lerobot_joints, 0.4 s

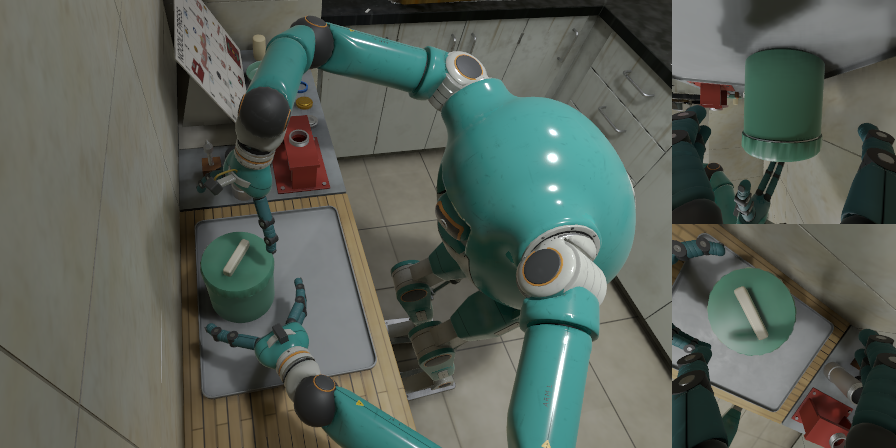R joints 130 42 -69 84 89 -96 124, 578 -5 204, 25 2 -97, 59 -80 13, 126, tips 0 -88 138, 12 85 140, -12 86 140. L joints 68 78 -44 106 -44 31 27, 563 123 95, 31 -88 -36, 94 33 1, 126, tips 0 89 137, 12 -87 138, -12 -87 138. Torso joints 340. Base. Camera 557 506 869, -18 -57 -80, -98 20 8
{"right_j1.pos": 129.6, "right_j2.pos": 42.1, "right_j3.pos": -69.1, "right_j4.pos": 84.2, "right_j5.pos": 88.9, "right_j6.pos": -95.7, "right_j7.pos": 123.6, "right_grip.pos": 100, "right_thumb_x.pos": 0.0, "right_thumb_y.pos": -87.6, "right_thumb_z.pos": 138.2, "right_index_x.pos": 11.5, "right_index_y.pos": 85.3, "right_index_z.pos": 140.0, "right_middle_x.pos": -11.5, "right_middle_y.pos": 85.6, "right_middle_z.pos": 139.8, "left_j1.pos": 68.0, "left_j2.pos": 77.8, "left_j3.pos": -43.9, "left_j4.pos": 106.2, "left_j5.pos": -44.4, "left_j6.pos": 30.6, "left_j7.pos": 26.6, "left_grip.pos": 100, "left_thumb_x.pos": 0.0, "left_thumb_y.pos": 88.8, "left_thumb_z.pos": 137.0, "left_index_x.pos": 11.5, "left_index_y.pos": -87.5, "left_index_z.pos": 138.4, "left_middle_x.pos": -11.5, "left_middle_y.pos": -87.4, "left_middle_z.pos": 138.3, "t1.pos": 339.9, "forward.pos": 0.0, "left.pos": 0.0, "turn_left.pos": 0.0}

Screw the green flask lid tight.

{"right_j1.pos": 125.8, "right_j2.pos": 59.7, "right_j3.pos": -68.1, "right_j4.pos": 113.2, "right_j5.pos": 75.4, "right_j6.pos": -89.3, "right_j7.pos": 118.0, "right_grip.pos": 100, "right_thumb_x.pos": 0.0, "right_thumb_y.pos": -87.2, "right_thumb_z.pos": 138.2, "right_index_x.pos": 11.5, "right_index_y.pos": 85.6, "right_index_z.pos": 139.8, "right_middle_x.pos": -11.5, "right_middle_y.pos": 85.9, "right_middle_z.pos": 139.6, "left_j1.pos": 79.7, "left_j2.pos": 89.2, "left_j3.pos": -47.8, "left_j4.pos": 110.1, "left_j5.pos": -48.6, "left_j6.pos": 38.8, "left_j7.pos": 42.0, "left_grip.pos": 100, "left_thumb_x.pos": 0.0, "left_thumb_y.pos": 89.1, "left_thumb_z.pos": 136.9, "left_index_x.pos": 11.5, "left_index_y.pos": -88.2, "left_index_z.pos": 138.2, "left_middle_x.pos": -11.5, "left_middle_y.pos": -87.4, "left_middle_z.pos": 138.1, "t1.pos": 339.9, "forward.pos": 0.0, "left.pos": 0.1, "turn_left.pos": 0.0}
